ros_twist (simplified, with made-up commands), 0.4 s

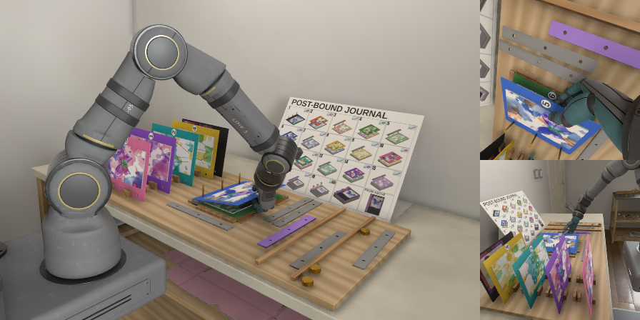R 488 -70 892, 47 85 -25, -2 -27 -96, 12, tips 13 27 105, 18 52 106, 4 52 105. Base. Camera -279 -631 1254, 75 60 -28, 64 -77 5

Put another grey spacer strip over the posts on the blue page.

twist: {linear: {x: -0.006, y: -0.052, z: 0.042}, angular: {x: 0.00, y: 0.00, z: 0.00}}
gripper: {position: 0.012}
thumb: {thumb_x: 0.000, thumb_y: 0.000, thumb_z: 0.000}
index: {index_x: 0.000, index_y: 0.000, index_z: 0.000}
middle: {middle_x: 0.000, middle_y: 0.000, middle_z: 0.000}
cmd_vel: {linear: {x: 0.000, y: 0.000}, angular: {z: 0.000}}
